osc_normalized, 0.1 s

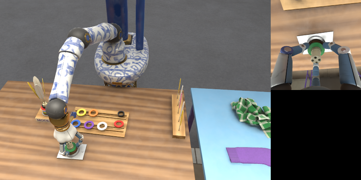R 663 -115 47, 0 -1 -100, 62 79 -1, 45, tips 0 -29 146, 26 15 146, -27 16 146. Base. Camera 1155 207 885, -72 -5 -69, -7 100 1

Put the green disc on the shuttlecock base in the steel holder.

[0.001, 0.001, -0.019, 0.000, 0.000, 0.000, 0.58, 0.000, 0.000, 0.000, 0.000, 0.000, 0.000, 0.006, 0.006, 0.004, 0.000, 0.000, 0.000]
